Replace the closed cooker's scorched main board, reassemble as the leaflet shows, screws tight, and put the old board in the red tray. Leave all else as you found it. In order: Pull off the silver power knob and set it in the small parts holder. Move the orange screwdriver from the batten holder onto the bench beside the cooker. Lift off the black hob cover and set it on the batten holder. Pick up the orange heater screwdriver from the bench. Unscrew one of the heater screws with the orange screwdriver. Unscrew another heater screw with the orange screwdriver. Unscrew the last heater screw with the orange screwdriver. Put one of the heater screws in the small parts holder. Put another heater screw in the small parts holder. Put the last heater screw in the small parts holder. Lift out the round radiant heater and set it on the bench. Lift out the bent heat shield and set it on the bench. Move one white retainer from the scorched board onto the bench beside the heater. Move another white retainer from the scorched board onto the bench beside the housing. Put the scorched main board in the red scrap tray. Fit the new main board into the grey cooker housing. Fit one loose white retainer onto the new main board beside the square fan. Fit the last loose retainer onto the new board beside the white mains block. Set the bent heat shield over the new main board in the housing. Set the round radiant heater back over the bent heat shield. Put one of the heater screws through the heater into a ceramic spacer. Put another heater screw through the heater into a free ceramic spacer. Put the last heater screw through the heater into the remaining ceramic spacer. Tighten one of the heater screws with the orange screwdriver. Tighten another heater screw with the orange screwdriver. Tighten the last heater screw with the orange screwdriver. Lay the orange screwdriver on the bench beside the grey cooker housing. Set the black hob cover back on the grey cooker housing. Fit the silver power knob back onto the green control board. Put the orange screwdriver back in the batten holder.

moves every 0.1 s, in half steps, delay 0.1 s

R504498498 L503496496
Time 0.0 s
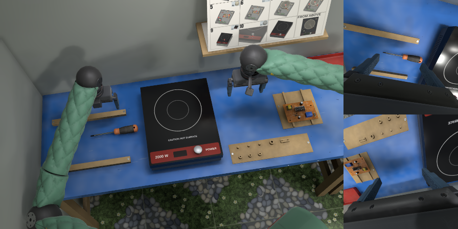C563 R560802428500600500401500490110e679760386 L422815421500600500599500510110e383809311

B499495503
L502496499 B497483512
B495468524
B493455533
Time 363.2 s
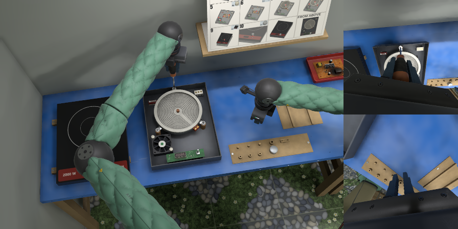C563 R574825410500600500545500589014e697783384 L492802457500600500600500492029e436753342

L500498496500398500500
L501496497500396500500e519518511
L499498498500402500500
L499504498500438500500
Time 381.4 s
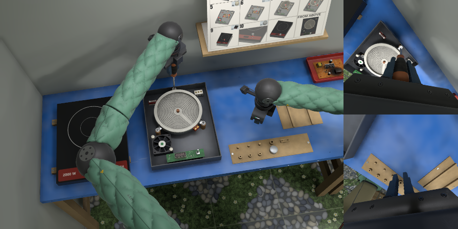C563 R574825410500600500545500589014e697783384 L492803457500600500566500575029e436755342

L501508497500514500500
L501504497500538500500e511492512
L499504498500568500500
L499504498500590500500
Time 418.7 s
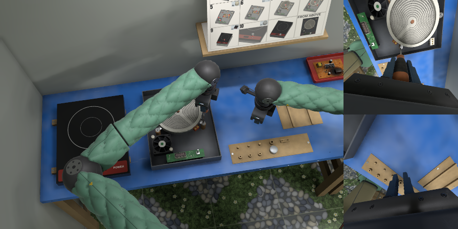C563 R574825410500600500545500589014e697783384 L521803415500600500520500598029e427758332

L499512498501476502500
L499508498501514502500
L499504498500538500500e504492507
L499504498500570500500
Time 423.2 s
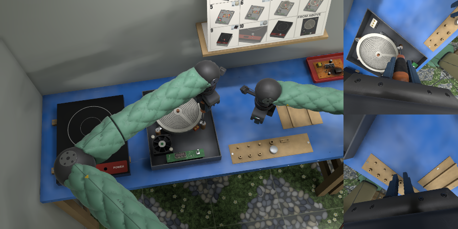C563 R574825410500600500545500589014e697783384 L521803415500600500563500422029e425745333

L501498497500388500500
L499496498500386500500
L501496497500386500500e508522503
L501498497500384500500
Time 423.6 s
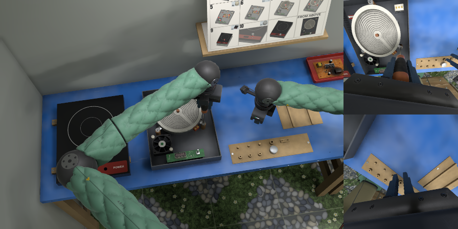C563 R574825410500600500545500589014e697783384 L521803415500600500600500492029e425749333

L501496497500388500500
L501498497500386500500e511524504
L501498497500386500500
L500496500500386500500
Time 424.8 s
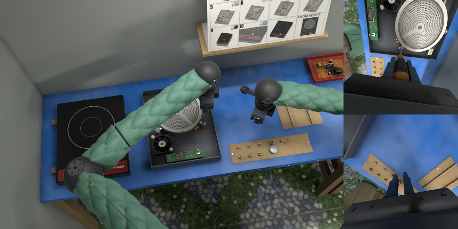C563 R574825410500600500545500589014e697783384 L522804415500600500501500600029e427758332

L499504498500614500500
L501504497500616500500e502482508
L501504497501614502500
L500504496503616501500
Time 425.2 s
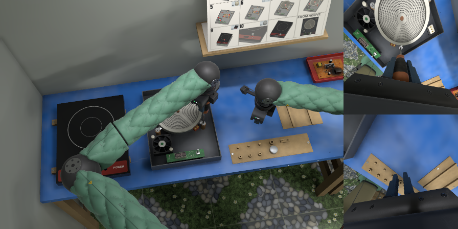C563 R574825410500600500545500589014e697783384 L521804415500600500569500572029e426754332

L499504498500616500500e502484508
L499504498500616500500
L499504498500616500500
L501504497502614499500e504488507
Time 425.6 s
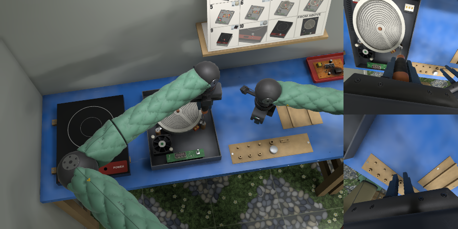C563 R574825410500600500545500589014e697783384 L521804415500600500600500497029e425749333

L499504498502616499500
L501504497503618501500e505484509
L501504497502616499500
L501504497502614499500
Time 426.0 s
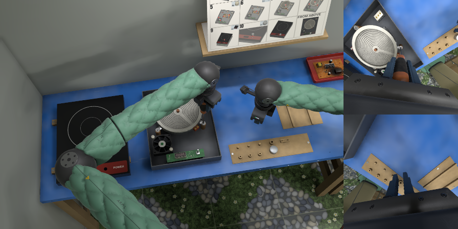C563 R574825410500600500545500589014e697783384 L521804415500600500565500424029e425745333

L499504498502614499500e503492505
L501504497502616499500
L502504499500616500500e505486509
L501504497502616499500
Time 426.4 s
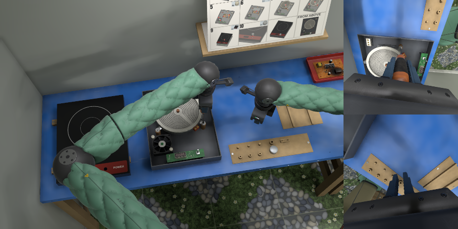C563 R574825410500600500545500589014e697783384 L521804415500600500489500401029e424742334

L501504497502614499500
L501504497502616499500
L501504497500616500500e507490510
L501504497500610500500
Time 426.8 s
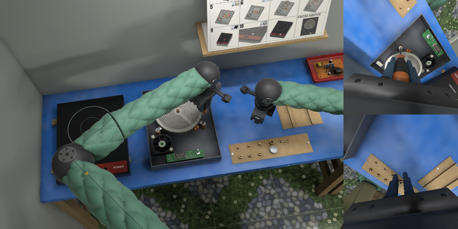C563 R574825410500600500545500589014e697783384 L521805415500600500419500441029e424739334

L501504497500572500500
hold
L501504497502506499500
hold
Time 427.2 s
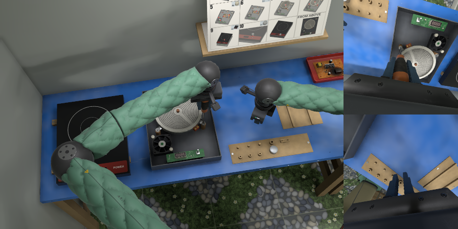C563 R574825410500600500545500589014e697783384 L521805415500600499401500488029e425737335

hold
L501496497
L501488497500498500500
L499486498500484500500
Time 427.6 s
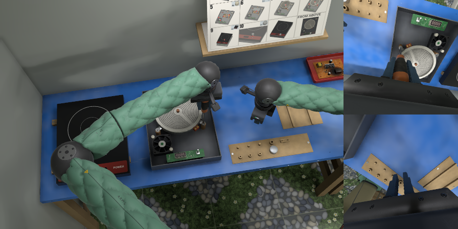C563 R574825410500600500545500589014e697783384 L521804415500600500401500489029e425737335

L501490497500462500500
L500496496500430500500e504510503
L500496496500404500500
L499496498500390500500
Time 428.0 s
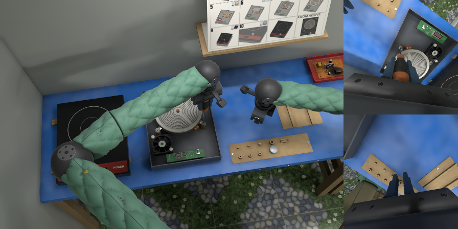C563 R574825410500600500545500589014e697783384 L521803415500600500408500461029e424737335

L499498498500386500500e506518504
L499498498500386500500
L501498497500388500500
L500498496500388500500e506518504
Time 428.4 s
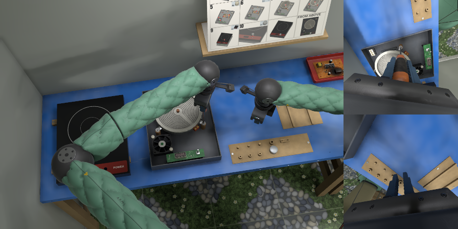C563 R574825410500600500545500589014e697783384 L521803415500600500474500403029e424740334

L501496497500386500500
L501496497500386500500
L501498497500388500500e509520504
L499498498500386500500
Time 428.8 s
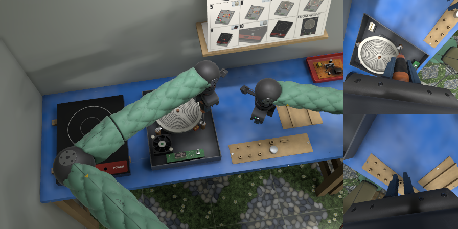C563 R574825410500600500545500589014e697783384 L521803415501600500554500416029e424743333

L501496497500386500500
L501498497500386500500e509522504
L501498497500386500500
L501496497500388500500e509518504
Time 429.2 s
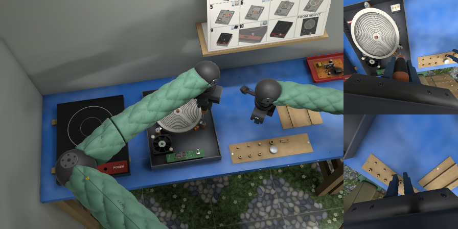C563 R574825410500600500545500589014e697783384 L521803415500600500596500473029e425747333

L501496497500386500500
L501496497500386500500
L501500497500386500500e512524505
L500496500500386500500
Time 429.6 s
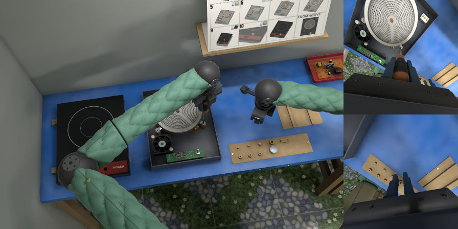C563 R574825410500600500545500589014e697783384 L522803415500600500579500561029e425751332

L499496498500388500500
L501498497500386500500e511524504
L501498497501394502500
L501506497500430500500
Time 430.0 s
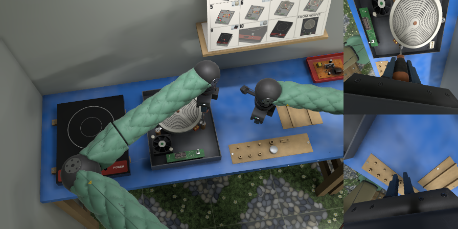C563 R574825410500600500545500589014e697783384 L521803415500600500509500600029e426755332

L501512497500478500500
L499508498500514500500
L499504498500538500500
L499504498500566500500e504492507
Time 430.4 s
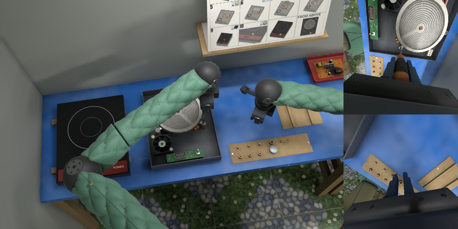C563 R574825410500600500545500589014e697783384 L522805415500600500494500600029e427757332

L499504498500590500500
L499504498500602500500e502484508
L500504496501604502500
L500504496503606501500e502482508
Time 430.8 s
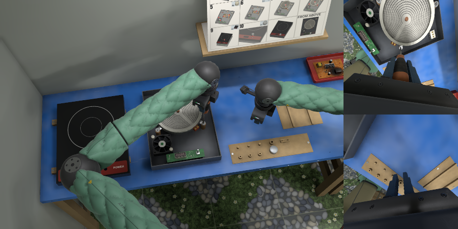C563 R574825410500600500545500589014e697783384 L521805415500600499557500582029e426754332

L499504498502608499500
L499504498500606500500
L499504498501606502500e505488509
L501504497503604501500
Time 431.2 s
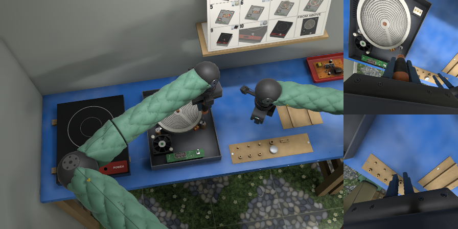C563 R574825410500600500545500589014e697783384 L521805415500600500598500521029e425750333

L499504498502606499500
L499504498502606499500e504488507
L499504498500606500500
L501504497502604499500
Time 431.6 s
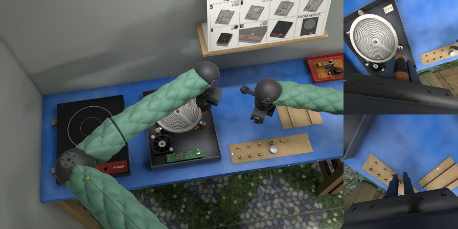C563 R574825410500600500545500589014e697783384 L521805415500600500585500448029e425746333

L501504497502598499500e503490505
L501504497502566499500
hold
hold
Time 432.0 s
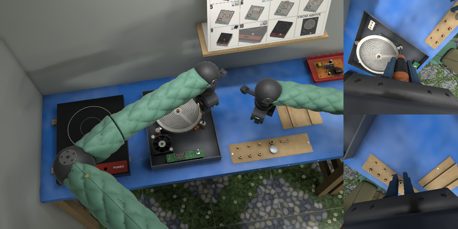C563 R574825410500600500545500589014e697783384 L521805415500600500546500411029e424743334

hold
L501504497502528499500
L501504497502552499500
L501504497500564500500
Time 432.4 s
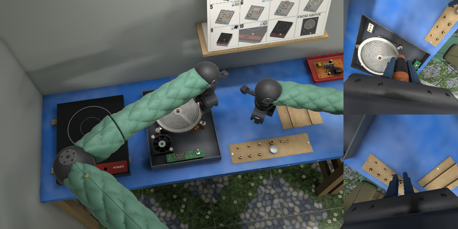C563 R574825410500600500545500589014e697783384 L521805415500600500536500407029e424742334

L501504497500562500500
L501504497502542499500
hold
hold
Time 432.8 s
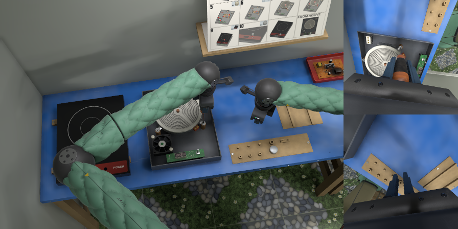C563 R574825410500600500545500589014e697783384 L521805415500600500505500400029e424742334

hold
L499502498500492500500
L499500498500480500500
L501500497500482500500
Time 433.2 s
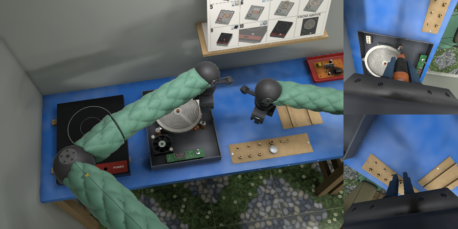C563 R574825410500600500545500589014e697783384 L521805415500600500510500400029e425742334

Le505500506
L501500497502500499500
hold
hold
